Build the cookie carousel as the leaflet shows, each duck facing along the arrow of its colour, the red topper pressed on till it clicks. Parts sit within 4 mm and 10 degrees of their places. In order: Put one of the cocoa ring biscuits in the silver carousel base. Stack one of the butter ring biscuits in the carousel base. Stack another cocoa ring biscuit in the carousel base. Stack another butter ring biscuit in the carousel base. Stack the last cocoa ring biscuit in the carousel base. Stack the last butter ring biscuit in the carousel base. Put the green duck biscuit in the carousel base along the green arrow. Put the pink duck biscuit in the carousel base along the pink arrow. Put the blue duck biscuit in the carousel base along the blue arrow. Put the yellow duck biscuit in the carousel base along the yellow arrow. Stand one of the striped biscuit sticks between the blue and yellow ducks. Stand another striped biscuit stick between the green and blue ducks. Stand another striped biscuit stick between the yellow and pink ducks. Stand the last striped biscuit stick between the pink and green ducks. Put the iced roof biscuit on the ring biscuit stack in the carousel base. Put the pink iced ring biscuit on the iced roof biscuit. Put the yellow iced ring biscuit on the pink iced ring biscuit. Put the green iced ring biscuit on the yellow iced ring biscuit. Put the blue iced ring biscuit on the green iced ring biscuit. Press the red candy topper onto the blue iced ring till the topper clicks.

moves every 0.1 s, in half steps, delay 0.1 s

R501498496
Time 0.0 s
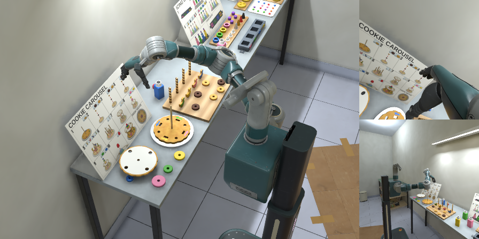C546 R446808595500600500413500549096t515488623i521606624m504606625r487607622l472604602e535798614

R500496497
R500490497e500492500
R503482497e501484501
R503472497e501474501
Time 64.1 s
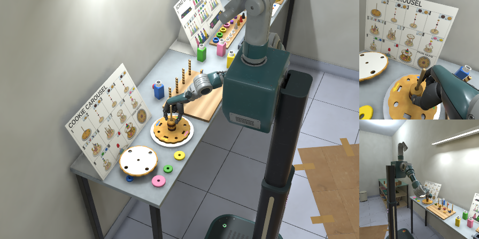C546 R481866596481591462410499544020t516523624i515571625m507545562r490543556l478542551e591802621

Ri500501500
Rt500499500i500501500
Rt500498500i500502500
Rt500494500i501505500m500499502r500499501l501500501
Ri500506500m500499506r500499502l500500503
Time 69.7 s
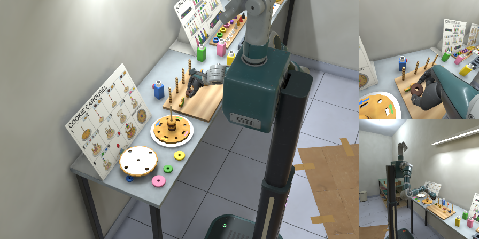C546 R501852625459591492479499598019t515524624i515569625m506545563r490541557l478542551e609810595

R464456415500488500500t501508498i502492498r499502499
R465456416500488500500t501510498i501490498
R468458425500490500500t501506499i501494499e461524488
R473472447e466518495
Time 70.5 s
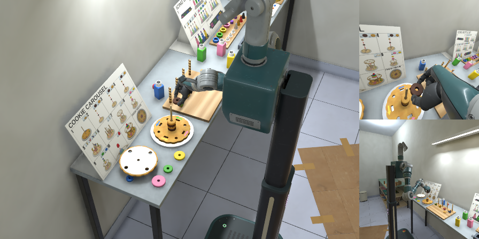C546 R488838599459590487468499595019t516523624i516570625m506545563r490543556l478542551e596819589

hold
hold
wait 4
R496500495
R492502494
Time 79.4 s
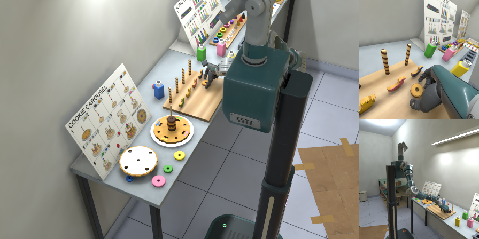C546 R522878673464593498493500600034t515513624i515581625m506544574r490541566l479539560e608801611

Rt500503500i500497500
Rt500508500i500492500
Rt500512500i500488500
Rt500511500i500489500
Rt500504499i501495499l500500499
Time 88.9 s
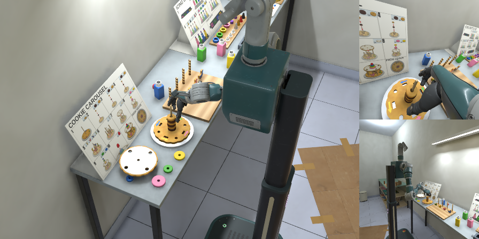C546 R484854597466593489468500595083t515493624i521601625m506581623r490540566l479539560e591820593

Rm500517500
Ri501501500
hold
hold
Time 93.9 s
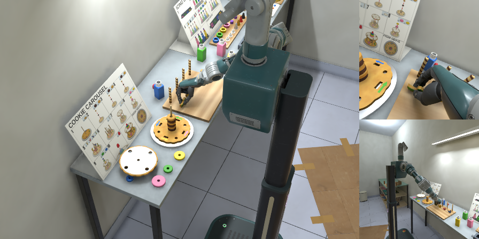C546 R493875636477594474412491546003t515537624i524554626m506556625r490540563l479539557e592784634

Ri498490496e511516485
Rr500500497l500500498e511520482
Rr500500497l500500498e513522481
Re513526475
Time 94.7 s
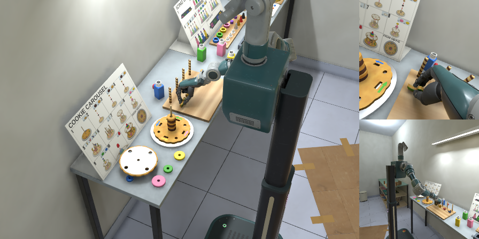C546 R493875636476593474412491546003t515537624i524554626m506556625r490540558l479540552e598795624

R500440497502492499500r499501499l500501499
R500414497500480500500
R497410490500466500500e490402572
R492426478499454498500r500502499e480430551
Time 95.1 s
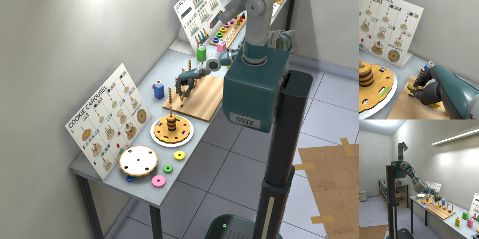C546 R494861635479594472407491537003t515537624i524554626m506556625r490541556l478542551e601788628

R487444466499446498500e477476525
R485464455500440500500
R484482448498436501500
R484496445497436500500
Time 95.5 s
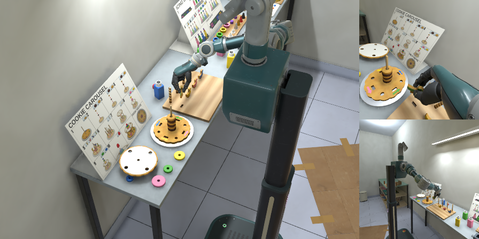C546 R491851628493594466400491496003t515537624i524554626m506556625r490543556l478542551e596780635

R484506448499436498500
R485514452500436500500
R486524459500438500500
R490534467500438500500
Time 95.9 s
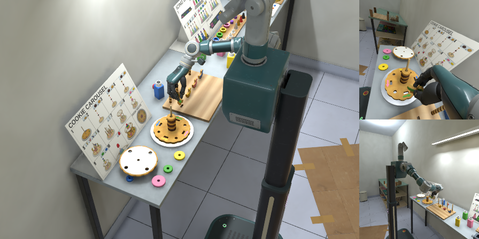C546 R488853617510594466414491450003t515537624i524554626m506556625r490543556l478542551e583791633

R492542472500438500500
R495546475502440499500t503516494
R495544478502452499500
R494540481500472500500
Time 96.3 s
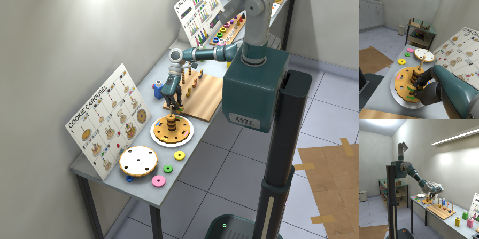C546 R487862612524594474445491417003t515537624i524554626m506556625r490543556l478542551e564799629

R497530487500488500500
R499514493
R500504497501498502500
hold
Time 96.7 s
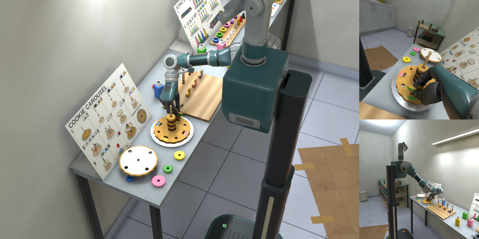C546 R486868610526594476453491412003t515537624i524554626m506556625r490543556l478542551e557802626

hold
hold
R499500496506502498500
R496502493509504495500
R496502493509506495500
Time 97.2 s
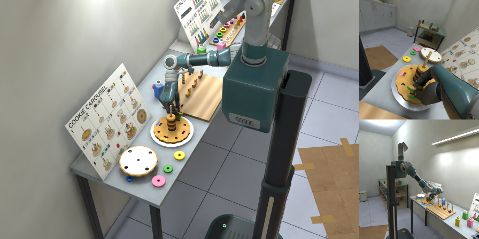C546 R486868610526594478453493412003t515537624i524554626m506556625r490543556l478542551e557802626

R496504493507504496500
R500506494506502498500
R500506497t503516494i497490496
R502506499
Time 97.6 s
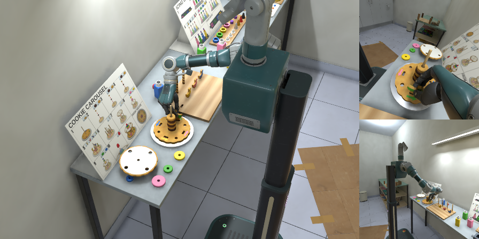C546 R485869609529594482450499413003t515537624i524554626m506556625r490543556l478542551e557802626

hold
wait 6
R502500496
R502502496
hold
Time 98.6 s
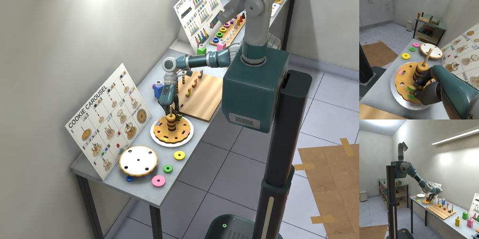C546 R485870609529594482450499413003t515537624i524554626m506555625r490543556l478542551e557802626

R502502499
R502504499
hold
R500502497
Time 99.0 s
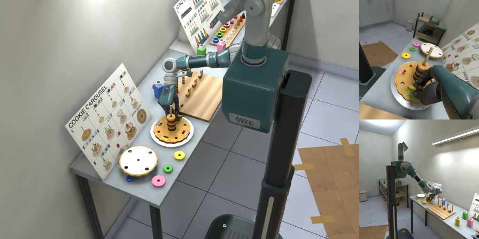C546 R485871609529594482450499413003t515537624i524554626m506555625r490543556l478542551e556802626

hold
R502502496
R503504497
R502506499
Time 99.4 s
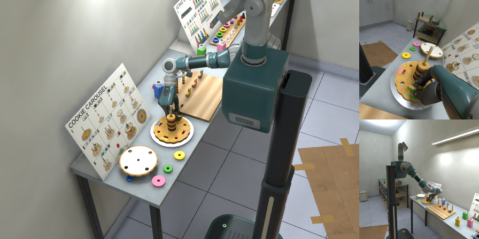C546 R485872609529594482450499413003t515537624i524554626m506555625r490543556l478542551e556803625

R500508497
R500508497
R500506497
R502498499
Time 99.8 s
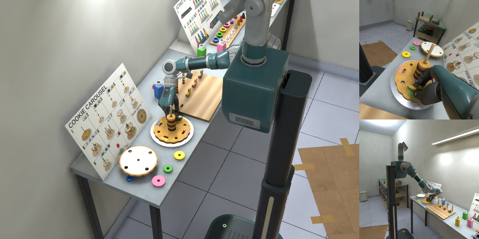C546 R485874609529594482450499413003t516537624i524554626m506555625r490543556l478542551e556803625

R503498497
hold
hold
hold
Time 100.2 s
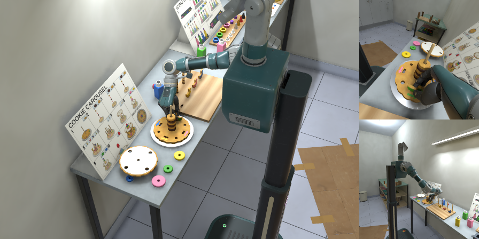C546 R485873609529594482450499413003t516537624i524554626m506555625r490543556l478542551e556803625

hold
hold
R500500497m500494498
R500500494
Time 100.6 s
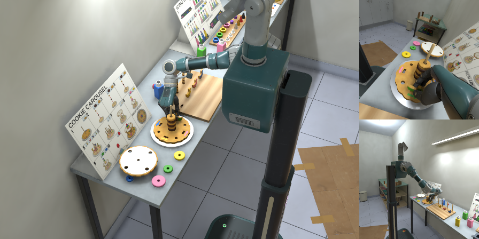C546 R485873609529594482450499413003t516537624i524554626m506555625r490543556l478542551e556803625

hold
hold
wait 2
R502502499
hold
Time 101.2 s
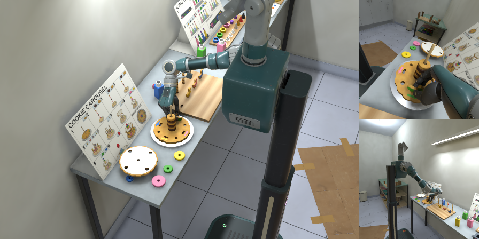C546 R485873609529594483450499413003t516537624i524554626m506555625r490543556l478542551e556803625

R502502496
hold
hold
hold
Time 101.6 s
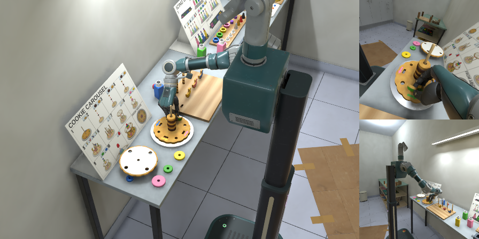C546 R485873609529594482450499413003t516537624i524554626m506555625r490543556l478542551e556803625

R503504497
hold
R500498497
hold
hold
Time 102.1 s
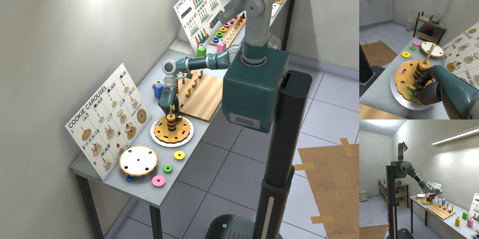C546 R485873609529594482450499413003t516537624i524554626m506555625r490543556l478542551e556803625

hold
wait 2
Rt502515495
Rt501507498i499495498m500497499
Rt500499500i500501500m500501500
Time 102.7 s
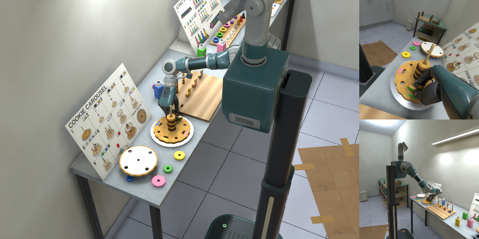C546 R485873609529594483450499413003t516537624i524554626m506555625r490543556l478542551e556803625

hold
Rt500499500i500502500m500502500
Rt500499500i500502500m500502500
Rt500497500i500503500m500503500
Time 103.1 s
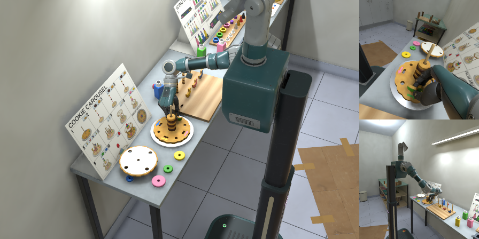C546 R485873609529594483450499413007t515535624i524556626m507557626r490543556l478542551e556803625

Rt500495500i500506500m500505500r500499502l500499501
Rt500496500r500498506l500498505
Rt500499500r500498504l500499504
Rr500497504l501499506
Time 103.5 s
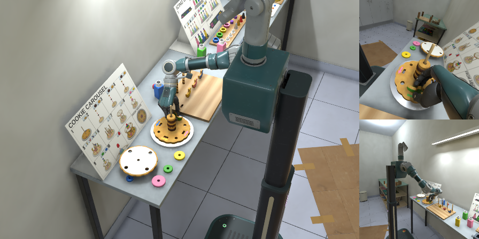C546 R485873609529594482450499413017t515530624i524562626m507562626r490541559l478540554e556803625

R503488497r500499505
R503470497l501499504
R506448510500510500500t500497500i500503499m500503499r500501503l500500502
R513432528500522500500l500500501
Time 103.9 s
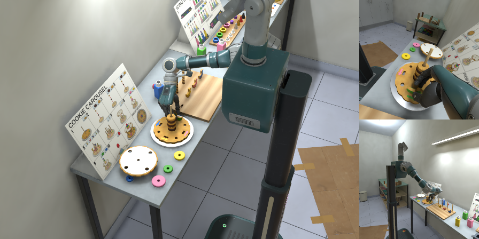C546 R485869609528594482449499414017t515531624i524563626m507563626r490540565l479539559e557802626

R525432547498538501500m500502500r500500501
R533442564497550503500
R540454574497558503500
R541466578498560504500
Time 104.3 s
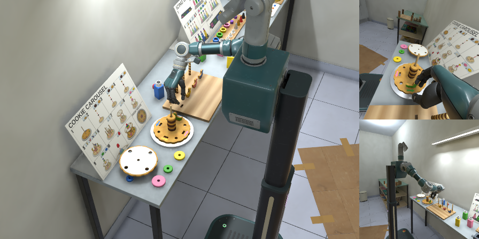C546 R491856621520594473425497434022t515528624i524565625m507565625r490540566l479539559e571795632

R539476580500558503500
R541486581498558501500
R542496583498558504500e564456503
R543506581500558503500
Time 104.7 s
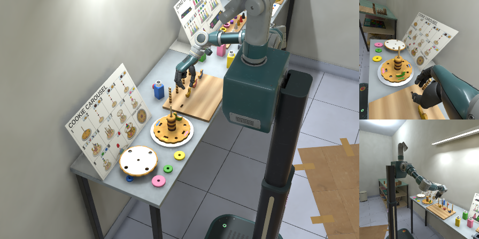C546 R499851639505594466404495473022t515528624i524565625m507565625r490540566l479539559e589785635

R542518580500558503500
R541530576501558504500
R539538570503556503500
R536542564501554502500
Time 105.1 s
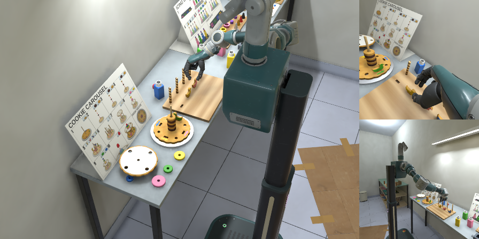C546 R507856657487594468402492517022t515528624i524565625m507565625r490540566l479539559e601779633

R527538550501542502500
R518530530501528502500
R508518512501514502500
R503508503
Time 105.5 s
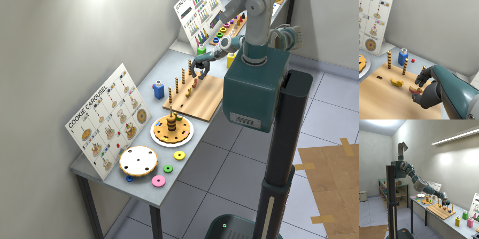C546 R512864667477593472411491544022t515528624i524565625m507565625r490540566l479539559e604782629

R500500500502502499500e497500503
R500500497e498496504
Re497504500
hold
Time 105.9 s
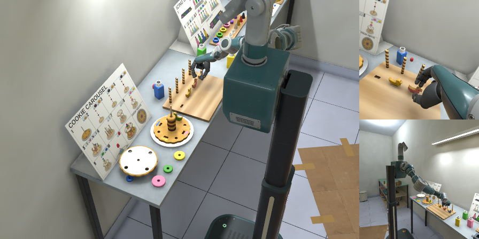C546 R512864668478594473411492545022t515528624i524565625m507565625r490540566l479539559e604782630

hold
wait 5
R488506505
R478516511
R481534511501502502500
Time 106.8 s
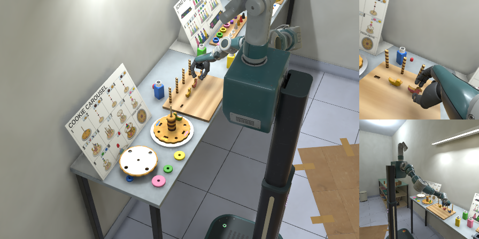C546 R511865668477594473411491545022t515528624i524565625m507565625r490540566l479539559e603784629

R490546506
R496544498e471536488
R497530497500500500500e478524493
R500516497
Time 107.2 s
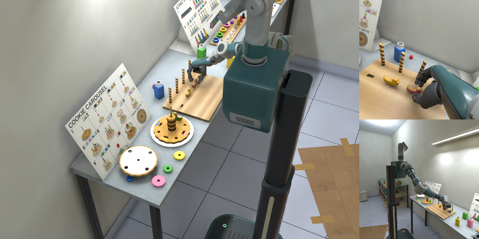C546 R508874670477594473411491546022t515528624i524565625m507565625r490540566l479539559e596792627

hold
hold
Rt500503500i500499500m500497500
Rt500505500i500497500m500495500
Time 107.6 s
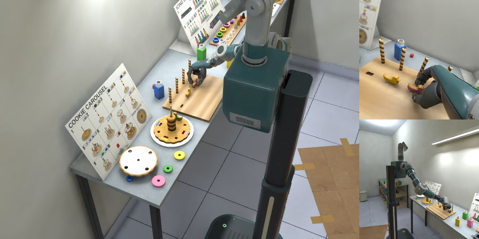C546 R508876670477594473411491546022t515528624i524565625m507565625r490540566l479539559e595794626

Rm500495500
Rt500504500i500497501m500495500
Rt500504500i500497500m500495500
Rt500504500i500495500m500494500
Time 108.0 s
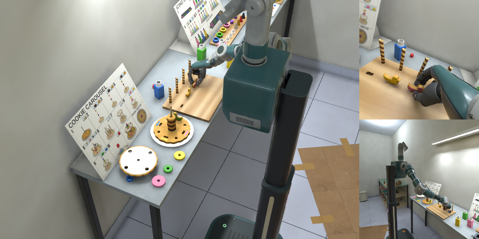C546 R508876670477594473411491546012t515533624i524562626m507559626r490540566l479539559e595794626

Rt500504500i500495500m500494500
Rt499500500i500495500m500497500
Rt500499500i500495500m500500499
Ri500494500
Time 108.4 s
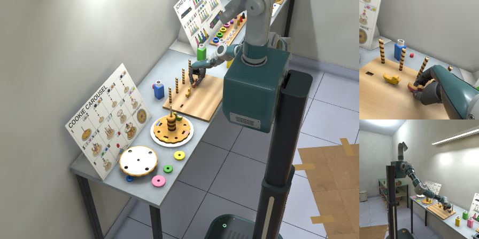C546 R508876670477594473411491546006t515534625i524556626m507555626r490540566l479539559e595794626

Rt500505499i499499500m499496499
Rt501513496i499497498m499493497r500501498l500500499
Rt501519494i498495497m499491496r500500497l501500497
Rt501519493i498493496m499491495r500500497
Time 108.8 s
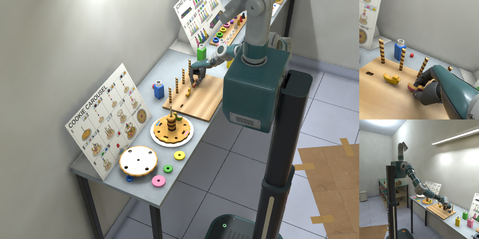C546 R508876670477594473411491546004t515536624i524555626m506554625r490540565l478539559e595794626

R500494497i498492497m499491496r500500497l501501497
R502476499t501517494r500500497
R502456499r500500497l500500498
R501432492r500500497l500500498
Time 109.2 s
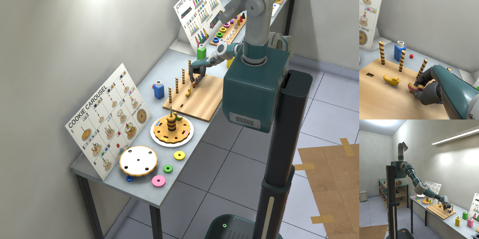C546 R508873670477594473411491546003t515537624i523555625m505554626r490540561l479540555e596792627

R499418480
R493432446r500501497l500501498e530418529
R488460418
R489482425
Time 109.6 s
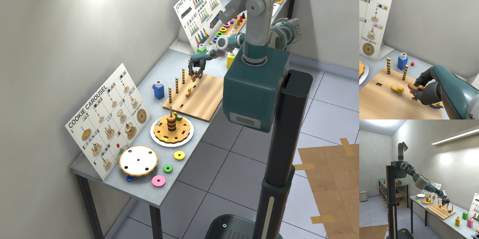C546 R507859663477594474411491546003t515536624i523555625m505553626r490541558l479541553e603777633

R493492448r499501499l500501498
R493498461500502500500
R494500463
R492496460498498501500t500517494r500502499e495494504
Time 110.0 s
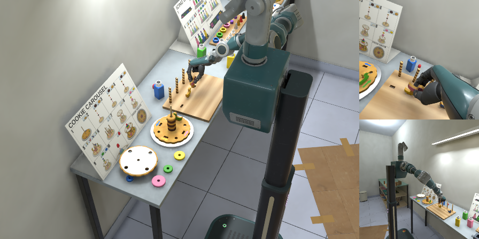C546 R506857652477594474412491546003t515536624i523555625m505553626r490542556l478542551e602765638

R490496451e527536477
R491500428e551588443
R491498410502502499500e557606422
R488498400e540596421
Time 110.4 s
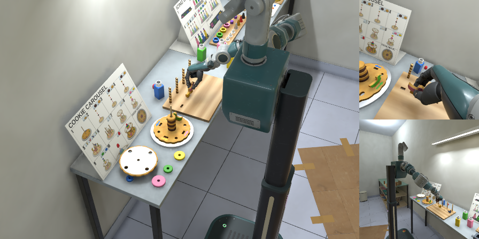C546 R504857640477593473411492546003t515536624i523555625m505554626r490543556l478542551e606772633

R484498398501502502500e526586423
R484502395e516578423
R486506394e509570424
R484510395e500566421
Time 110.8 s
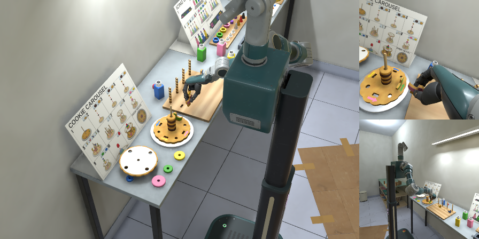C546 R501857618476593474412491547003t515536624i523555625m505554626r490543556l478542551e613793615

R485514397500500500500e498562418
R486524401e494554419
R487532411e491546421
R488534439500500500500e487532445
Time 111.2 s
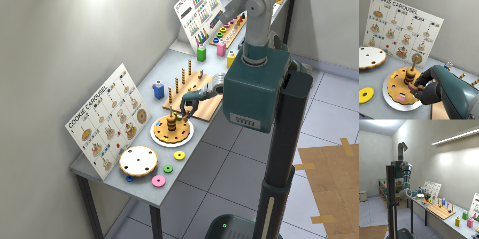C546 R497862596476593474412491547003t515536624i523555625m505554626r490543556l478542551e613807596

R488534474e488518476
R492524494e490508495
R496510498t500516494m500490495e496502501
R499502498e500500503
